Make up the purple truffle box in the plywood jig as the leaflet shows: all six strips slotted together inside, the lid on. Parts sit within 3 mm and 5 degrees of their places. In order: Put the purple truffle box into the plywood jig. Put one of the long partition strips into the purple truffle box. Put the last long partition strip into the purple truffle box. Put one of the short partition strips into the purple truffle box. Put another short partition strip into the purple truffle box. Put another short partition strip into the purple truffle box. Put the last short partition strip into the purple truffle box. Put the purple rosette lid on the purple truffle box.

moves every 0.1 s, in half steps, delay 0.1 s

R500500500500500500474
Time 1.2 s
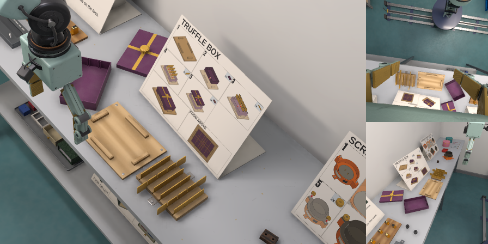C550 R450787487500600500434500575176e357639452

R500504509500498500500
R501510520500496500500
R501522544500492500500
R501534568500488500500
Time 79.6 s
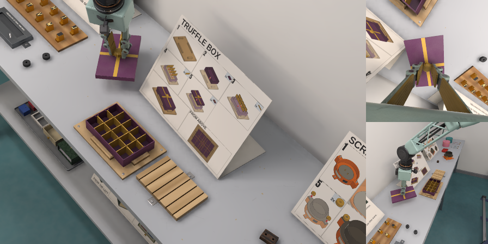C550 R477845603508597521403502526030e396699517

R514498389496466506500
R516500388495466504500
R515500387497464504500
R515500387496464502500
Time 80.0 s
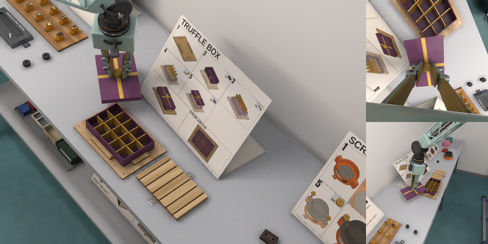C550 R479845579501598521400501501030e401692504

R517498386496466502500
R516496388496466502500
R515498391497466504500
R515500396497468504500
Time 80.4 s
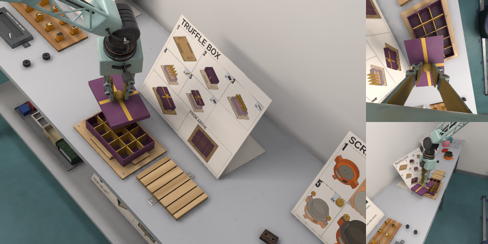C550 R482844556496598521403501476030e406688491

R513506412496472502500
R509514431496478502500
R507522459496488502500
R507526481498494501500
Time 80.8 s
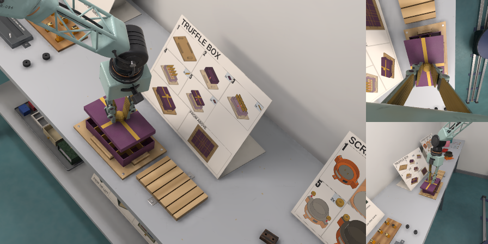C550 R484846539491598519409500458030e410688483

R503518496
R500508500
hold
hold
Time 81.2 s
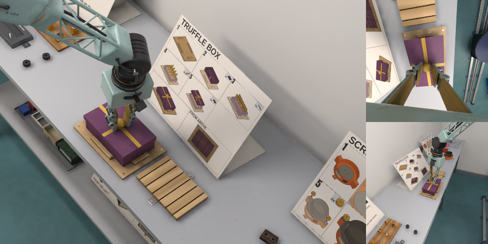C550 R484849538490598519410499457030e411690484

hold
R500502500
R500504500499502498500
R501508502
R501510502
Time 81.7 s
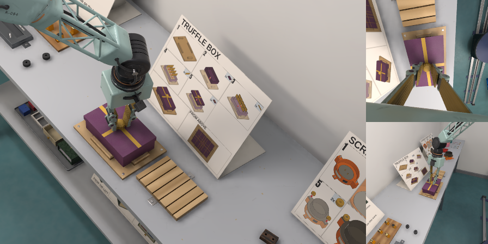C550 R484850538491598519409500458030e411690484

R500512500
R499512498
R500510500
R500512500
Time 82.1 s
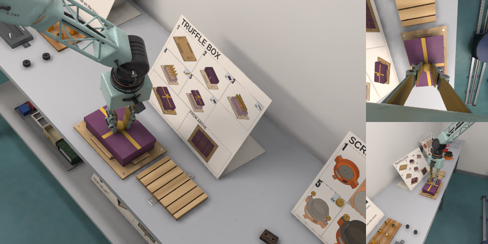C550 R484852538491598518409500458030e412691485

R500512500
R500510500
R502506499
hold
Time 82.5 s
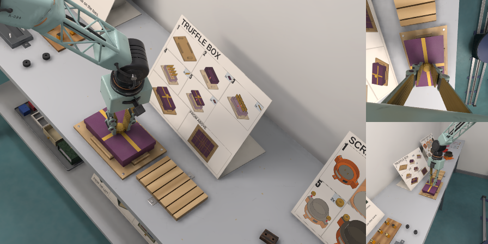C550 R484854538491598518409500458030e412692485

hold
R500500500
hold
hold
hold
R500500500
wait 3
R500500500500500500519
hold
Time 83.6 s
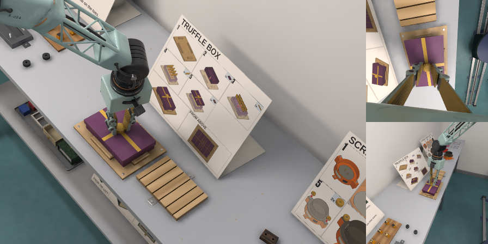C550 R484854538491598518409500458032e412692485

hold
hold
hold
R500490500
R500474500500500500540
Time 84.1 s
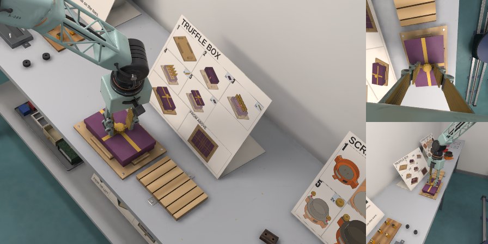C550 R484854538491598518409500458050e412692485

R495446498500500500540
R488424493500500500540
R467414482498498501540
R451418472499500503536
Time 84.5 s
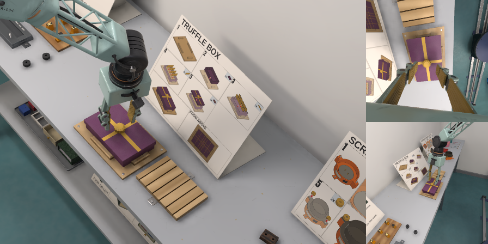C550 R482842537492598519409501458081e405682481

R443428469499500503500
R448440469
R461458479
R474472488
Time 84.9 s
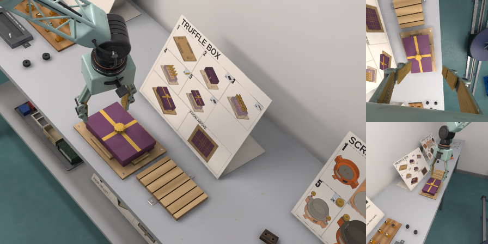C550 R471827530493598519409501458110e394669476

R488488494
hold
R500502500
hold
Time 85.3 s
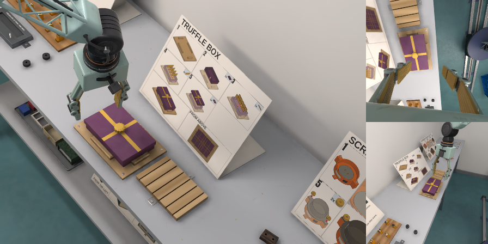C550 R469825529492598518410500457110e393668475

hold
hold
hold
hold
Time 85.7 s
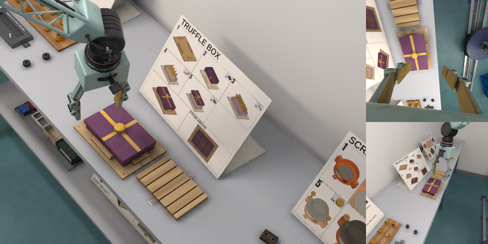C550 R469825529491598518410499457110e393668475

hold
hold
hold
hold
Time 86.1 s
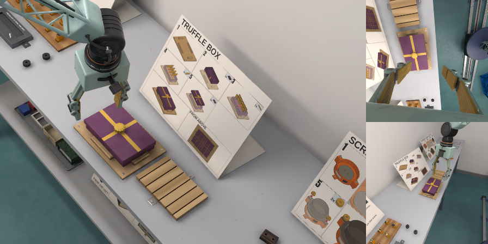C550 R469825529491598518410499457110e393668475

hold
hold
hold
hold
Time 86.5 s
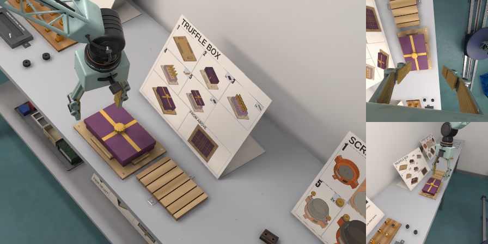C550 R469825529491598518410499457110e393668475

done
